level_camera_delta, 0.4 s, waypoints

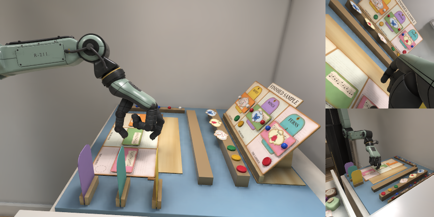R -56 307 550, -2 98 -21, 100 2 -3, 39, tips 20 16 140, 20 96 141, 8 52 89, -13 48 79. Camera 378, 1 37 93, 100 -4 0

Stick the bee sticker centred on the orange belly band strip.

R501499500500500500499t499501500i500500500m500500499r500500500
